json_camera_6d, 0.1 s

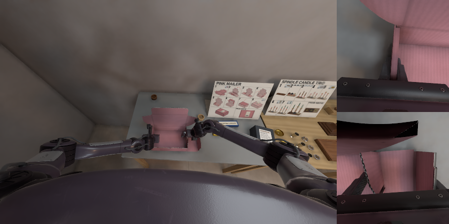R 163 182 845, -10 37 92, 99 6 9, 110. L -116 177 840, 0 2 100, 100 2 0, 9. Base. Camera 824, 0 -56 -83
{"right": {"position": [0.163, 0.182, 0.845], "rotation": [0.022, -0.928, 0.371, 0.995, 0.058, 0.086], "gripper": 0.110}, "left": {"position": [-0.116, 0.177, 0.840], "rotation": [0.025, -1.000, 0.016, 1.000, 0.025, 0.002], "gripper": 0.009}, "base": [0.000, 0.000, 0.000]}

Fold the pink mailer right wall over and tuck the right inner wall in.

{"right": {"position": [0.155, 0.179, 0.842], "rotation": [0.020, -0.928, 0.373, 0.993, 0.061, 0.099], "gripper": 0.110}, "left": {"position": [-0.116, 0.180, 0.847], "rotation": [0.026, -0.999, -0.026, 0.999, 0.025, 0.039], "gripper": 0.000}, "base": [0.000, 0.000, 0.000]}
